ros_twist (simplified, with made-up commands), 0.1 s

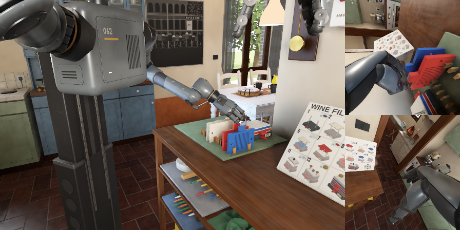R 554 -145 521, 0 0 -100, 100 0 0, 96, tips 17 -13 122, 29 106 123, 6 107 125, -18 107 121. L 405 435 159, 44 55 -71, -78 63 0, 17, tips 17 -30 124, 25 -63 125, 6 -63 124, -14 -64 121. Base. Camera 569 -582 499, -42 86 -30, 90 43 -3

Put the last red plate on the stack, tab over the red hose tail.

right_twist: {linear: {x: 0.000, y: 0.000, z: 0.000}, angular: {x: 0.00, y: 0.00, z: 0.00}}
right_gripper: {position: 0.096}
right_thumb: {thumb_x: 0.000, thumb_y: 0.000, thumb_z: 0.000}
right_index: {index_x: 0.000, index_y: 0.000, index_z: 0.000}
right_middle: {middle_x: 0.000, middle_y: 0.000, middle_z: 0.000}
right_ring: {ring_x: 0.000, ring_y: 0.000, ring_z: 0.000}
left_twist: {linear: {x: -0.005, y: 0.003, z: -0.026}, angular: {x: 0.00, y: 0.00, z: 0.00}}
left_gripper: {position: 0.017}
left_thumb: {thumb_x: 0.000, thumb_y: 0.000, thumb_z: 0.000}
left_index: {index_x: 0.000, index_y: 0.000, index_z: 0.000}
left_middle: {middle_x: 0.000, middle_y: 0.000, middle_z: 0.000}
left_ring: {ring_x: 0.000, ring_y: 0.000, ring_z: 0.000}
cmd_vel: {linear: {x: 0.000, y: 0.000}, angular: {z: 0.00}}
